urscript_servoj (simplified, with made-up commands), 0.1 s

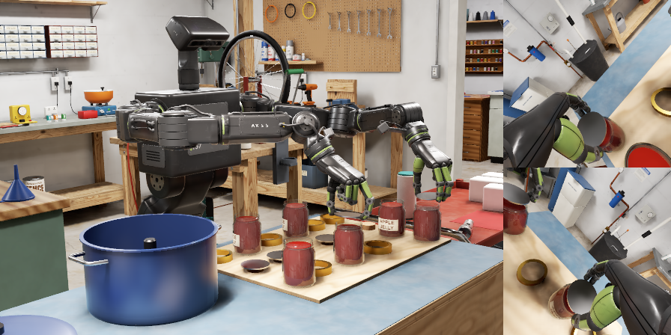R joints 92 21 -92 71 68 -60 43, 651 -66 1012, 0 0 -100, 97 24 0, 64, tips 15 7 125, 23 86 125, 6 85 125, -10 41 64, -21 40 58. L joints 82 29 -69 54 70 -63 7, 700 221 1012, -1 0 -100, -96 28 1, 64, tips 15 -6 125, 24 -86 126, 6 -85 125, -10 -40 64, -22 -39 58. Torso joints 442. Base. Camera 1518 -1282 1383, -69 71 -17, 72 69 -3
right: servoj([1.6080, 0.3703, -1.6058, 1.2370, 1.1862, -1.0534, 0.7431])
right: rq_move(84)
right: set_thumb([0.015, 0.007, 0.125])
right: set_index([0.023, 0.086, 0.125])
right: set_middle([0.006, 0.085, 0.125])
right: set_ring([-0.010, 0.041, 0.064])
right: set_little([-0.021, 0.040, 0.058])
left: servoj([1.4314, 0.5057, -1.2068, 0.9399, 1.2225, -1.0936, 0.1200])
left: rq_move(84)
left: set_thumb([0.015, -0.006, 0.125])
left: set_index([0.024, -0.086, 0.126])
left: set_middle([0.006, -0.085, 0.125])
left: set_ring([-0.010, -0.040, 0.064])
left: set_little([-0.022, -0.039, 0.058])
set_torso([0.442])
set_base([0.000, 0.000, 0.0000])

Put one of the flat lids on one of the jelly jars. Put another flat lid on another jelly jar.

right: servoj([1.5816, 0.3723, -1.6131, 1.2496, 1.1593, -1.0338, 0.7583])
right: rq_move(88)
right: set_little([-0.021, 0.040, 0.057])
left: servoj([1.3997, 0.5179, -1.2095, 0.9741, 1.2050, -1.0719, 0.1451])
left: rq_move(87)
left: set_thumb([0.015, -0.007, 0.125])
left: set_index([0.024, -0.087, 0.126])
left: set_ring([-0.010, -0.041, 0.064])
left: set_little([-0.021, -0.039, 0.058])
set_base([0.000, 0.000, -0.0001])
